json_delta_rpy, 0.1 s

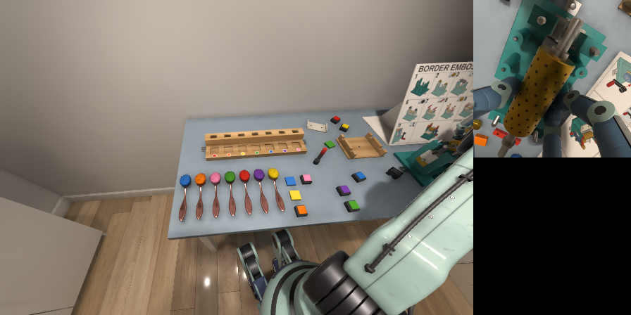R 161 -622 140, -1 -4 -100, 96 -28 0, 21, tips 0 -43 146, 7 3 146, -4 3 147. Base. Camera 77 185 507, 57 -20 -80, -34 -94 0

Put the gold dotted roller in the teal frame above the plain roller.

{"arm": {"position": {"x": 0.5, "y": -0.3, "z": -7.5}, "grip": 0.14}}
